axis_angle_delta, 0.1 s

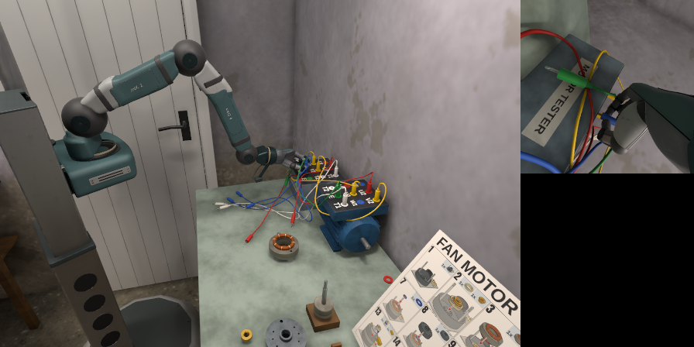R 658 -335 129, 41 -87 -29, 91 42 1, 0, tips 17 36 105, 19 57 108, 6 45 63. Base. Camera -112 -967 657, 56 67 -49, 75 -66 -3

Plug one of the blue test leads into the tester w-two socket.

position: -0.2 0.0 -0.3; rotation: -0.59 0.21 -0.78 0.1; thumb: 0.4 2.1 -1.3; index: 0.5 -2.0 -1.5; middle: 0.0 0.1 0.0
